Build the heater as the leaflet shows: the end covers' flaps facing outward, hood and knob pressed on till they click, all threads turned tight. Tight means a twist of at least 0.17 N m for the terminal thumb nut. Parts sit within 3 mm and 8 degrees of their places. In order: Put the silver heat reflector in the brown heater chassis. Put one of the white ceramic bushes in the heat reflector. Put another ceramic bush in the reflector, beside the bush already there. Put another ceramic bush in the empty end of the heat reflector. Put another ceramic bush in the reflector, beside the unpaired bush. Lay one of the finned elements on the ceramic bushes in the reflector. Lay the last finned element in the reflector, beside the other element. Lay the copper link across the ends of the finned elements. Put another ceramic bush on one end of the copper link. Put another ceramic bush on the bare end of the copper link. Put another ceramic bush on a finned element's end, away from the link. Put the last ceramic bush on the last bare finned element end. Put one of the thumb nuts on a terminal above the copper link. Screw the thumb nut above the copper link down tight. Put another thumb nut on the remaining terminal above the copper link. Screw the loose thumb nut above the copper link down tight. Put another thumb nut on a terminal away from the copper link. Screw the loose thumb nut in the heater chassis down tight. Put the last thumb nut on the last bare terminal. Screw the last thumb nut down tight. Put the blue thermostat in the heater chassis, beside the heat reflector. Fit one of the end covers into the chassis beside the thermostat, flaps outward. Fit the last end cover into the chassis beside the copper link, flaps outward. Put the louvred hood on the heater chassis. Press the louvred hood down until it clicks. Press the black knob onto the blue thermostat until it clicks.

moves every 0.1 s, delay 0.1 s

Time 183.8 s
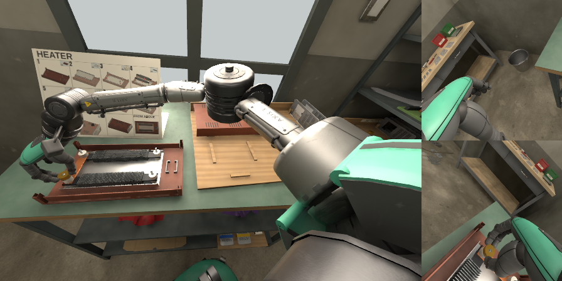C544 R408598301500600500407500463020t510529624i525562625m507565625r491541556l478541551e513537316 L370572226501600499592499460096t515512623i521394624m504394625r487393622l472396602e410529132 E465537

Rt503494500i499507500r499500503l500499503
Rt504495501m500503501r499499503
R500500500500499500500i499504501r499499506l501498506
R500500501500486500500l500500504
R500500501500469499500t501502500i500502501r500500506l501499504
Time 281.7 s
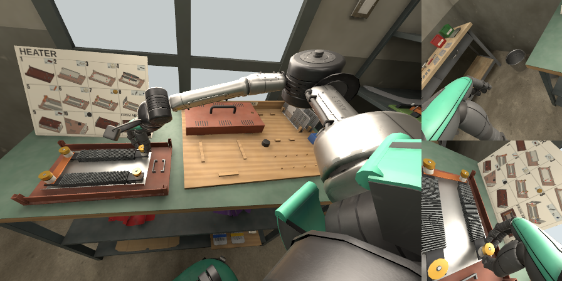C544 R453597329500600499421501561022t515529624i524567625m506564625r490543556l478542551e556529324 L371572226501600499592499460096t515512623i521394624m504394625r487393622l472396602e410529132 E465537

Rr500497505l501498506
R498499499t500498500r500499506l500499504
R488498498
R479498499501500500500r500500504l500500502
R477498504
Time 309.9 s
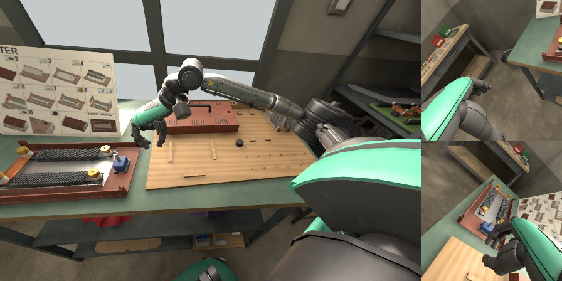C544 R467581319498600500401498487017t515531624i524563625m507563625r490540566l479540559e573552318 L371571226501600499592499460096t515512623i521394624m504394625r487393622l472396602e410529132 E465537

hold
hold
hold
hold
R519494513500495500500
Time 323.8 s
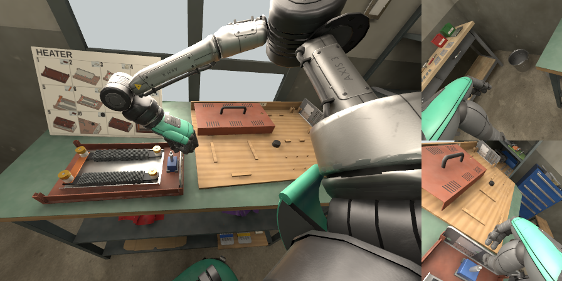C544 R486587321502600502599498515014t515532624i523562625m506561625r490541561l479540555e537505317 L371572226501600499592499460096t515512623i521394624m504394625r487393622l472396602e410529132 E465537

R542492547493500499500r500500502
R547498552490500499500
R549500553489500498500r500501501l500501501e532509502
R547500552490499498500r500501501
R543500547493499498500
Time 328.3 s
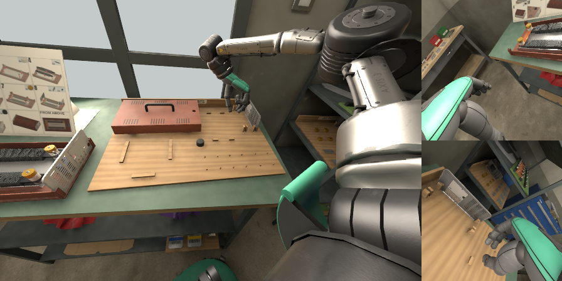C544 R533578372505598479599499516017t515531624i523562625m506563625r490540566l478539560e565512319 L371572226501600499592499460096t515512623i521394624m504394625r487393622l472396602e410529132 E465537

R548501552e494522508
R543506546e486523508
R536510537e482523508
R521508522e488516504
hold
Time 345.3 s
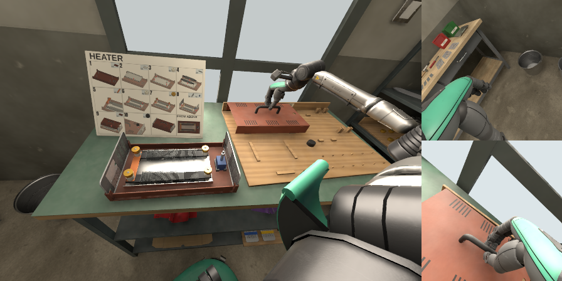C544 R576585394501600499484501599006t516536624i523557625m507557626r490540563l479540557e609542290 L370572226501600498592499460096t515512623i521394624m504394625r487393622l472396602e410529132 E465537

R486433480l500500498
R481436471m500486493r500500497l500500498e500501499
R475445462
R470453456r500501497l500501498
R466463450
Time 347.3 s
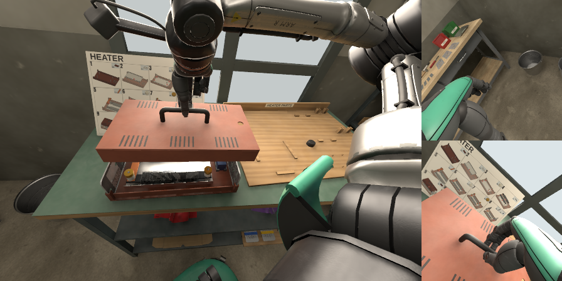C544 R490552321501600500488500599006t516536624i524557625m506557626r490542556l478542551e577509314 L371572226501600498592499460096t515512623i521394624m504394625r487393622l472396602e410529132 E465537

R488530498
R497510499
hold
hold
hold
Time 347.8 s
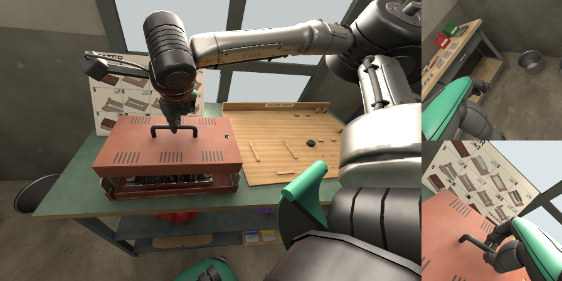C544 R483564320501600499488501599006t516536624i524557625m506557626r490542556l478542551e569510317 L370572226501600499592499460096t515512623i521394624m504394625r487393622l472396602e410529132 E465537

hold
R500498500m499485491r500501500
R500498500
hold
hold
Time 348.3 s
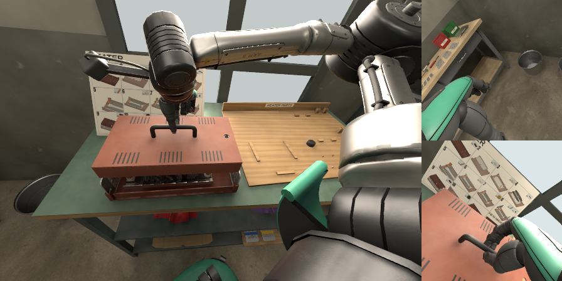C544 R483564320500600499488501599006t517535624i525557625m509556625r490543556l478542551e569510317 L370572226501600499592499460096t515512623i521394624m504394625r487393622l472396602e410529132 E465537

R500500500500500499500
R501504500
R501511499
R500516499
R500518499e497504502
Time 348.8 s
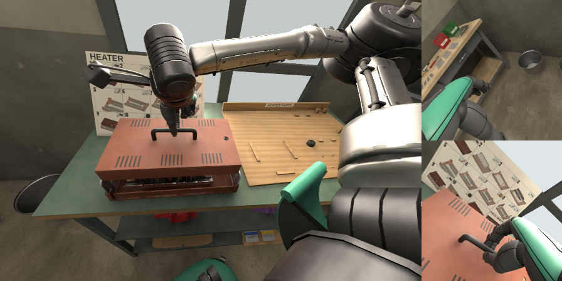C544 R483567320501600499488501599006t517535624i525556625m510556625r490543556l478542551e569511318 L370572226501600499592499460096t515512623i521394624m504394625r487393622l472396602e410529132 E465537

R500518500e499503502
R500518500
R501517500
R501511499
Rt503528488i496487495
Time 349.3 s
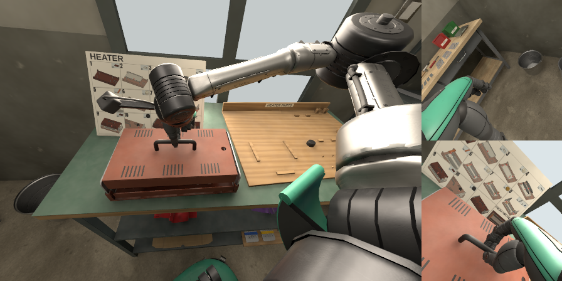C544 R483579320502600499487501599006t517535624i525556625m510556625r490543556l478542551e567514319 L370572226501600499592499460096t515512623i521394624m504394625r487393622l472396602e410529132 E465537

hold
hold
hold
hold
R501497499
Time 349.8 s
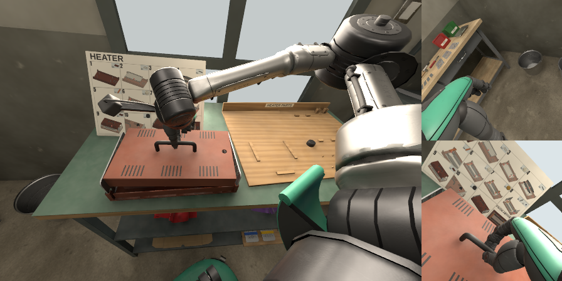C544 R483579320501600499487501599006t517535624i523557625m509556625r490543556l478542551e567514319 L370572226501600499592499460096t515512623i521394624m504394625r487393622l472396602e410529132 E465537

hold
hold
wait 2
R500498501499496500500
R500498502498493501500
R501498501498495501500
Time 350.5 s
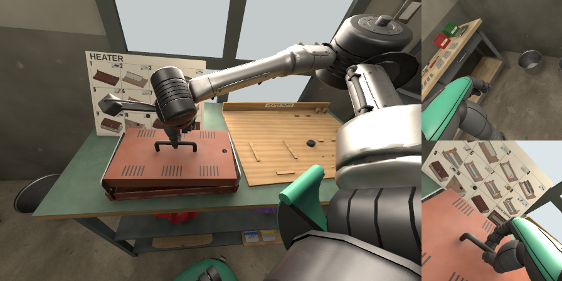C544 R483579320501600499485501599006t518535624i523557625m509556625r490543556l478542551e568515319 L371572226501600499592499460096t515512623i521394624m504394625r487393622l472396602e410529132 E465537

hold
hold
hold
hold
R500498500
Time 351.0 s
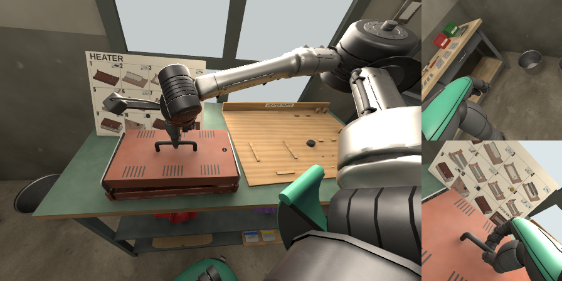C544 R483579320501600497481503598006t518535624i523557625m509556625r490543556l478542551e570516319 L370572226501600499592499460096t515512623i521394624m504394625r487393622l472396602e410529132 E465537

R500500500499499501500t501528488i498487495m496485492
R501501500499498501500
R501501500
R501501500500499501500
R500500499500499501500
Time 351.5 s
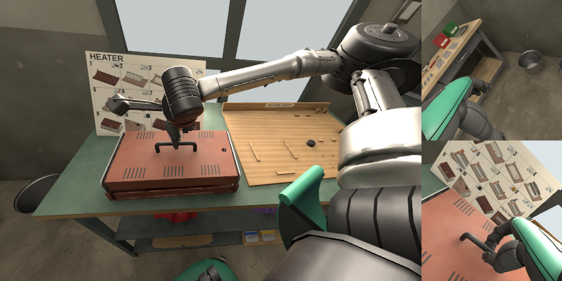C544 R483580320500600496479504598006t518535624i524557626m510555625r490543556l478542551e571517318 L370572226501600499592499460096t515512623i521394624m504394625r487393622l472396602e410529132 E465537

R500499499
hold
hold
R500499500i498488495
R500500500
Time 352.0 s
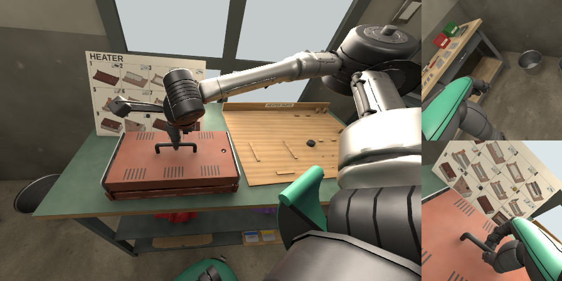C544 R483581320499600496478504598006t518535624i524557626m509555625r490543556l478542551e572517318 L370572226501600499592499460096t515512623i521394624m504394625r487393622l472396602e410529132 E465537

R500502499
R501503499
R501503499
R500503500
R500501500
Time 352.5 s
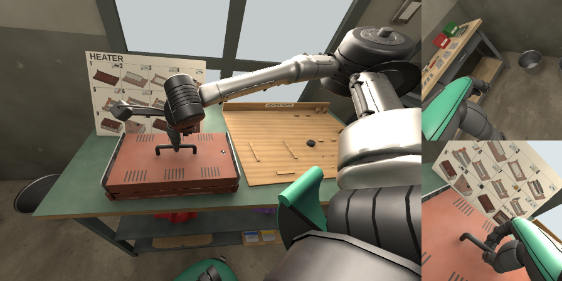C544 R483583320499600496478504598006t518535624i524557625m509555625r490543556l478542551e572518319 L370572226501600499592499460096t515512623i521394624m504394625r487393622l472396602e410529132 E465537

Rt500528488i498489496
hold
hold
R500498500
R500501500t500522491i498492497m496487493
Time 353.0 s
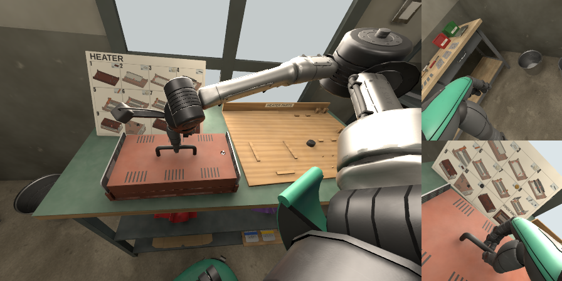C544 R483584320499600496478504598006t518535624i525557626m509555625r490543556l478542551e571518319 L370572226501600499592499460096t515512623i521394624m504394625r487393622l472396602e410529132 E465537

Rt500507498i499497499m498496498
Rt500499500i500501500m501500500
Rt500499500i500501500m502501500
Rt500498500i500502500m501502500
Rt500498500i500502500m500502500
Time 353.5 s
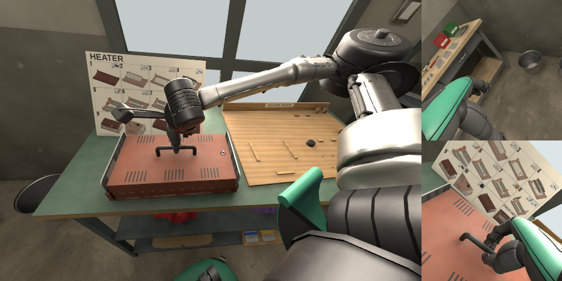C544 R483584321499600496479504598010t518533625i525559626m510557625r490543556l478542551e571518319 L370572226501600499592499460096t515512623i521394624m504394625r487393622l472396602e410529132 E465537

Rt499495500i500506500m500507500r500499501l500499501
Rt498494500i499507500m499509500r500500503l500500503
Rt498496500m498507500r500499504l501498505
Rr500497505l500499503
Rt499500500m498501500r500498506l501498505
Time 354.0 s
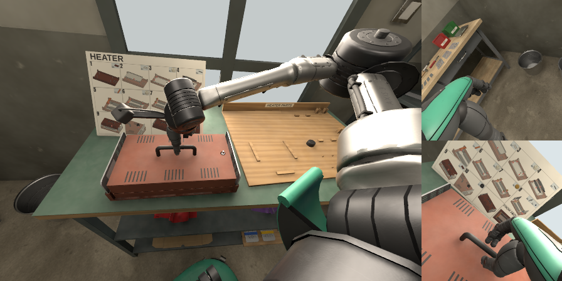C544 R483584320499600496478504598024t516527625i524566626m508566625r490542559l478541555e571518319 L370572226501600499592499460096t515512623i521394624m504394625r487393622l472396602e410529132 E465537

hold
R500501499m499500500r500501503l501499503
R500508499r500500502l500500502
R500515500
R500514500
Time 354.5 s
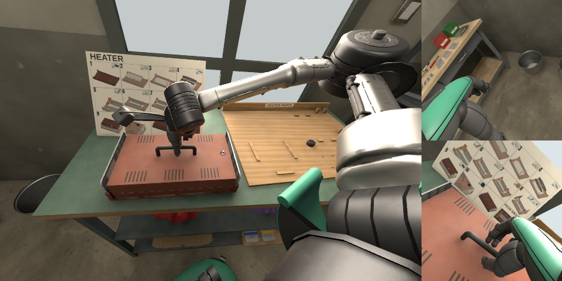C544 R483586320499600496478504598024t516527625i524566626m507566625r490540565l478539559e571519319 L370572226501600499592499460096t515512623i521394624m504394625r487393622l472396602e410529132 E465537

R500508500
R500503500
R501501500
hold
hold
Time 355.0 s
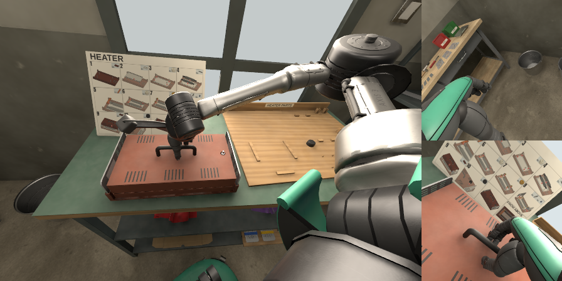C544 R483590320499600496478504598024t516527625i524566626m507566625r490540566l478539560e570520320 L370572226501600499592499460096t515512623i521394624m504394625r487393622l472396602e410529132 E465537

R500500500
R500502500
R500505500
R500508500
R500511499i500501500
R501513499
R501515499m500502501
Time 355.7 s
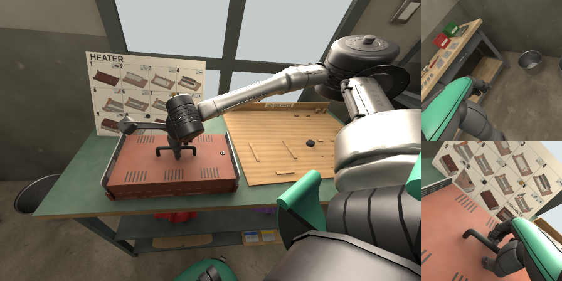C544 R483590321498600497479502598023t515527625i524565625m506565625r490540566l478539560e570521321 L370572226501600499592499460096t515512623i521394624m504394625r487393622l472396602e410529133 E465537

R501515499
R501516499t500501500i500502501
hold
R501517499t500501500m500503502
Ri501503501
Rt500501500
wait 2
R501496499t500494500i501511501m501511502
R501475499t500493500i501512501m501512502
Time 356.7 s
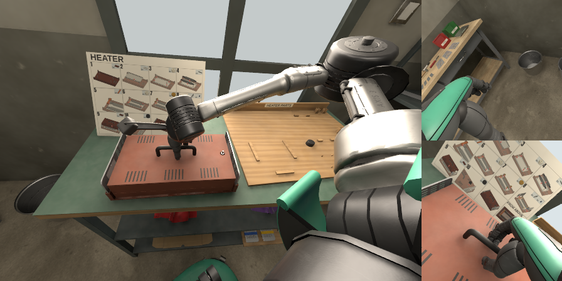C544 R483591321498600498479502598023t515527624i523565625m506565624r490540566l478539560e570521321 L370572226501600499592499460096t515512623i521394624m504394625r487393622l472396602e410529133 E465537

R499456501t500494500i500508500
R500452499t500498500i500500499m500500499
R501468498i500497500m500497499
Ri500497500
Rm500498500
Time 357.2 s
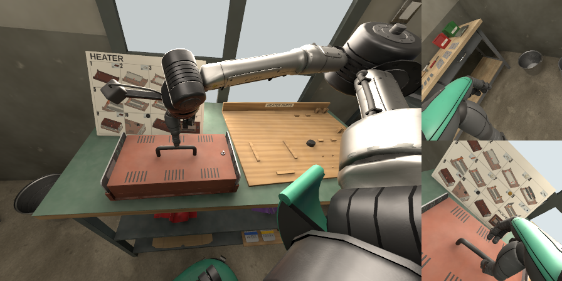C544 R483574320499600496479503598039t515521624i524575625m507576626r490540566l478539560e573516318 L370572226501600499592499460096t515512623i521394624m504394625r487393622l472396602e410529132 E465537

hold
hold
hold
R500500500
hold
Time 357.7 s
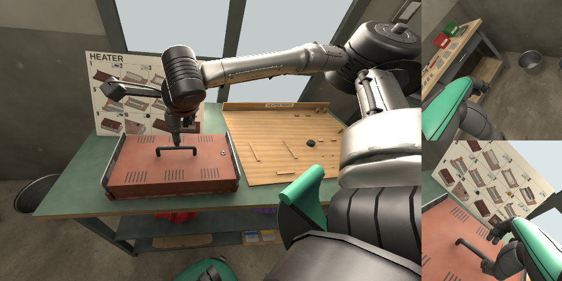C544 R483573320499600496478504598037t515521624i524573626m507573626r490540566l478539560e573516318 L370572226501600499592499460096t515512623i521394624m504394625r487393622l472396602e410529132 E465537

hold
hold
hold
B499499500
B497495500
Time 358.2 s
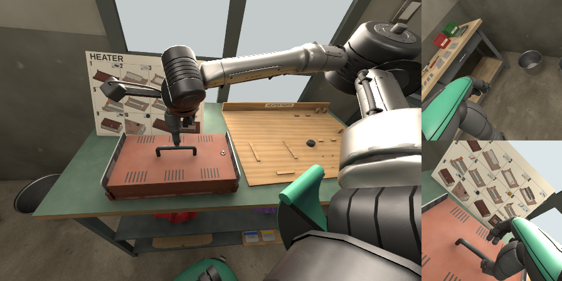C544 R483573320499600496479504598037t515521624i524573626m507573626r490540566l478539560e573516318 L370572226501600499592499460096t515512623i521394624m504394625r487393622l472396602e410529132 E465537

B494490500
R502500500 B491484500
B488478500
B485472500
B482468500
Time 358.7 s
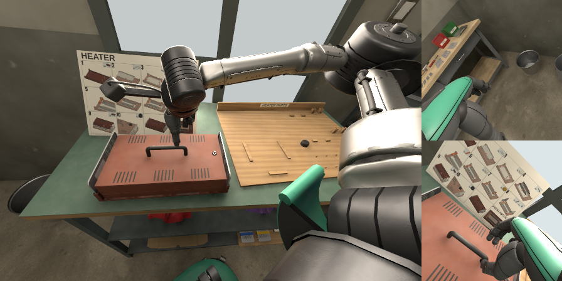C544 R483574320499600496479504598037t515521624i524573626m507573626r490540566l478539560e571516318 L371572226501600499592498460096t515512623i521394624m504394625r487393622l472396602e409529132 E465537

B479464501
B477460501
B476456500
B474454500
B473452500
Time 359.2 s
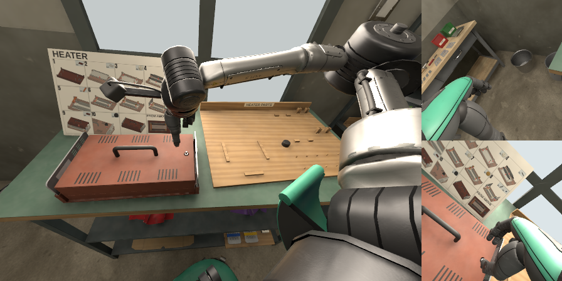C544 R483574320499600496478504598037t515521624i524573626m507573626r490540566l478539560e570516318 L371572226501600499592499460096t515512623i521394624m504394625r487393622l472396602e408529132 E465537

B472451500
B472450500
B472450501
B473451501
B473453500
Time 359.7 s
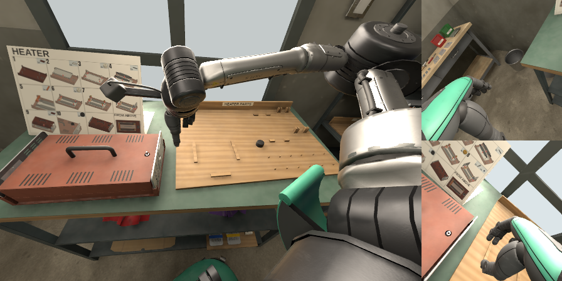C544 R483574320499600496478504598037t515521624i524573626m507573626r490540566l478539560e570516318 L370572226501600499592499460096t515512623i521394624m504394625r487393622l472396602e407529132 E465537

B474455500
B476458500
B479462500
B481466500
B483470501
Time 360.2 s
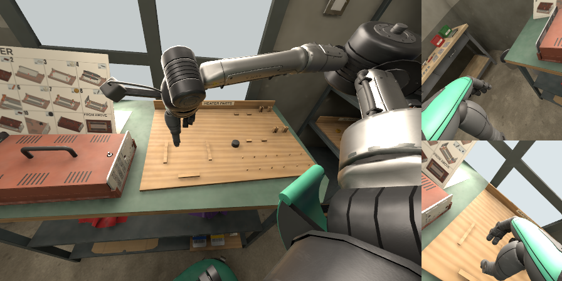C544 R483574320499600496478504598037t515521624i524573626m507573626r490540566l478539560e570516318 L370572226501600499592499460096t515512623i521394624m504394625r487393622l472396602e408529132 E465537

B486475500
B489480500
B492486500
B495492500
hold
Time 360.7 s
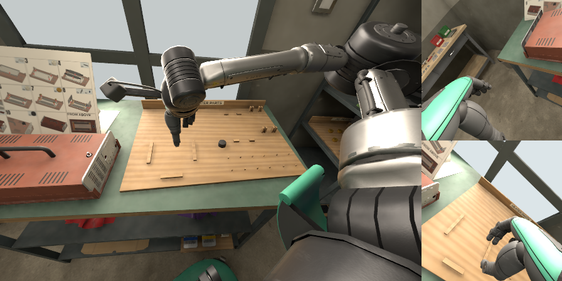C544 R483574320499600496478504598037t515521624i524573626m507573626r490540566l478539560e572516318 L370571226501600499592499460096t515512623i521394624m504394625r487393622l472396602e410529132 E465537

hold
hold
hold
hold
R518494513500498500500
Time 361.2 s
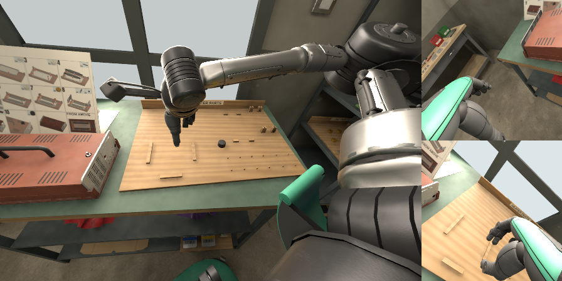C544 R483574320499600496479504598037t515521624i524573626m507573626r490540566l478539560e573516318 L370572226501600499592499460096t515512623i521394624m504394625r487393622l472396602e410529132 E465537

R536489528500495500500
R549491537501490500500
R553498540502485500500
R554508540502482500500
R551518538502481500500
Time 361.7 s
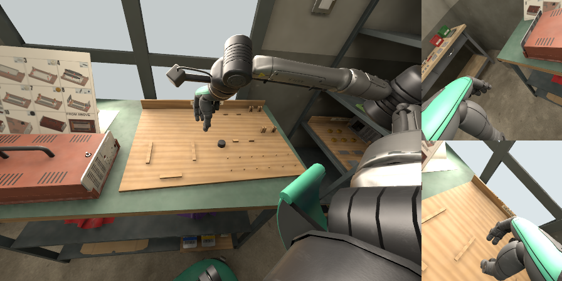C544 R504571337499600497462502593037t515521624i524573626m507573626r490540566l478539560e596528307 L370572226501600499592499460096t515512623i521394624m504394625r487393622l472396602e410529132 E465537

R543533532502482500500
R533547525502484499500e518522471
R521555516501488499500
R510552508501492500500
R504534502
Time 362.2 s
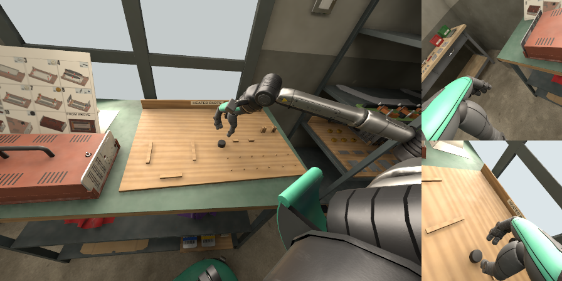C544 R521592350500600499439501579037t515521624i524573626m507573626r490540566l478539560e610541289 L370572226501600499592499460096t515512623i521394624m504394625r487393622l472396602e410529132 E465537

hold
hold
hold
hold
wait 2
R499500501
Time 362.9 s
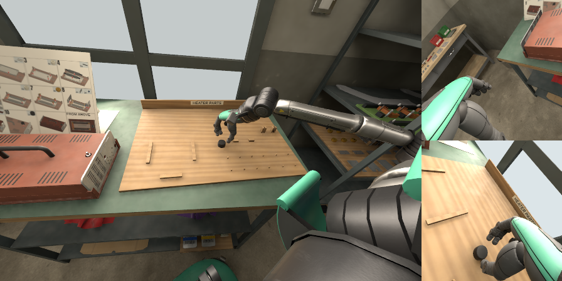C544 R522598350500600499437500578037t515521624i524573626m507573626r490540566l478539560e611542289 L370572226501600499592499460096t515512623i521394624m504394625r487393622l472396602e410529132 E465537

hold
R500500500
hold
hold
R500506500
R500513500
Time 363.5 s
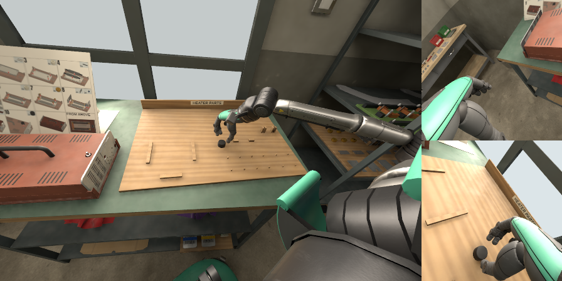C544 R522598350500600499437500578037t515521624i524573626m507573626r490540566l478539560e611541289 L370572226501600499592499460096t515512623i521394624m504394625r487393622l472396602e410529132 E465537

R500518500
R500517500t500502500i500497500m500497500
R500513499t500504500i500495500m500494500
R500507500t500504500i500494500
R500503500t500504500i500494500m500494500
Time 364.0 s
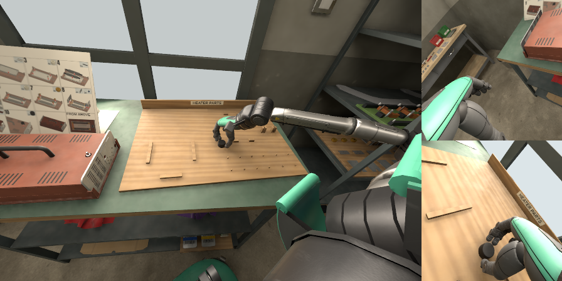C544 R522606350500600499437501578033t515522624i524570626m507570626r490540566l478539560e610541290 L370572226501600499592499460096t515512623i521394624m504394625r487393622l472396602e410529132 E465537

Rt500504500i500494500m500494500
R500501499t500501500i500499500m500499500
Rt501506499i499497499m499498499r500500499l501500499
Rt501512497i499496498m499496497r500500497l501500497
Rt502515496i499493498m499493497
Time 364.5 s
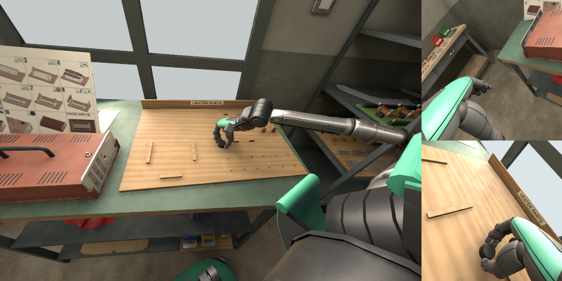C544 R522606350500600500437500578027t515524625i524566626m507566626r490540566l478539560e610541290 L370572226501600499592499460096t515512623i521394624m504394625r487393622l472396602e410529132 E465537

R501500500r500500497
R500494501t501515497i499492498m500493498r500500497l501500497
R499486500t501514497
R492468497501501500500r500500497
R483454494500502500500r500501497l500500498
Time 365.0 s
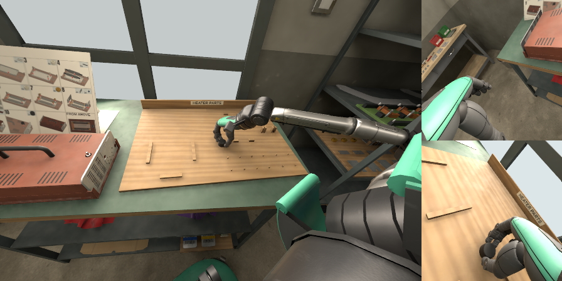C544 R522604350500600499437501578025t515526624i524566625m506565625r490540561l479539555e610541290 L370572226501600499592499460096t515512623i521394624m504394625r487393622l472396602e410529132 E465537

R467453489500504500500
R453461484500506499500
R444471482500509499500r500501498l500501498
R440480481500510500500
R439487479500511500500e441470544
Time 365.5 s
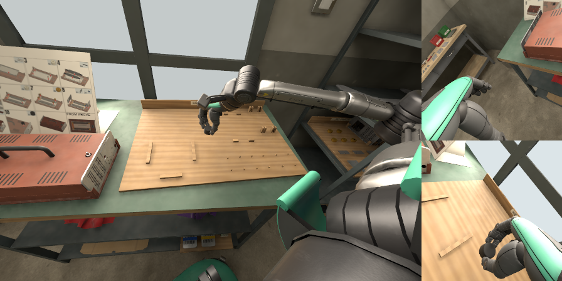C544 R503584344501600500445501583025t515526624i524566625m506565625r490541558l479540553e600533303 L370572226501600499592499460096t515512623i521394624m504394625r487393622l472396602e410529132 E465537

R438491478500512500500r499501499l500501499e432469538
R438494478500513501500e424471530
R437498478500513501500
R437499479500513500500
R437499478500512500500
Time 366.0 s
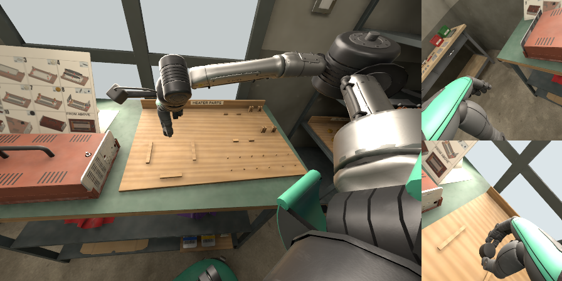C544 R471579333501600500464500593025t515526624i524566625m506565625r490542556l478541551e565519321 L371572226501600498592499460096t515512623i521394624m504394625r487393622l472396602e410529132 E465537

R437500477500511500500
R437499477500510501500
R437499478501509501500
R439501478501507501500
R446506480
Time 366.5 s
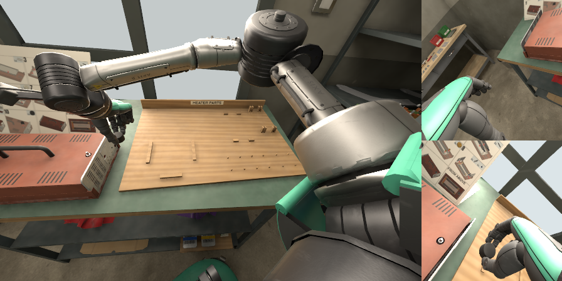C544 R438579322501600500484501599025t515526624i524566625m506565625r490542556l478541551e524517318 L371572226501600498592499460096t515512623i521394624m504394625r487393622l472396602e410529132 E465537

R458511485500502500500
R476513492
R492513498
R500508501
hold
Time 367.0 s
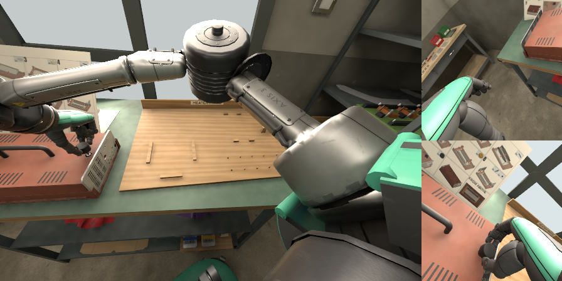C544 R420585315502600500489501599025t515526624i524566625m506565625r490542556l478541551e505522309 L371572226501600499592499460096t515512623i521394624m504394625r487393622l472396602e411529132 E465537

hold
hold
hold
R500500501
R500501501
R500503500t500515496r500501499l500501500
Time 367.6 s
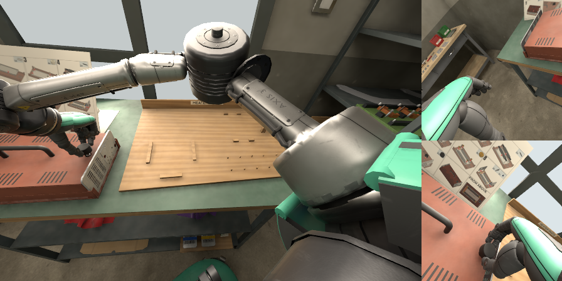C544 R420585315501600500488500599025t515526624i524566625m506565625r490542556l478541551e505522310 L371572226501600499592499460096t515512623i521394624m504394625r487393622l472396602e410529132 E465537

R500505500
R500506500
R500506500
R500506500
R501505500
